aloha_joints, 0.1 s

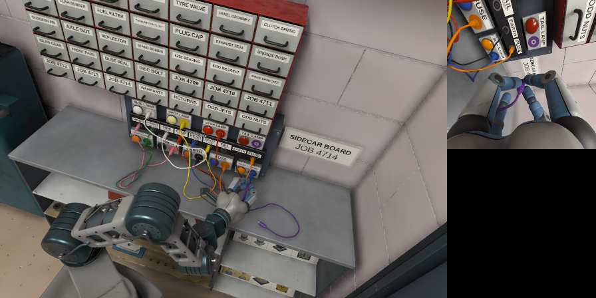R joints -57 136 43 117 -74 -22 -8, 529 -232 881, 96 -27 -12, -16 -83 53, 6, tips 0 -12 156, 20 0 158, 0 13 157, -47 0 165. Torso joints 442. Base. Camera -97 -232 1644, 70 12 -70, 31 -94 14
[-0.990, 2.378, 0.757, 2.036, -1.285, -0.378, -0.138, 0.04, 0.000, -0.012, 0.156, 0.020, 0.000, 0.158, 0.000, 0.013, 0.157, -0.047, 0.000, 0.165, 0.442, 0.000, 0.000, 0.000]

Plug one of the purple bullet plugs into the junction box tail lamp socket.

[-0.989, 2.386, 0.725, 2.212, -1.340, -0.317, -0.383, 0.00, 0.000, 0.016, 0.137, 0.021, 0.000, 0.158, 0.000, -0.029, 0.121, -0.047, 0.000, 0.165, 0.442, 0.000, 0.000, 0.000]
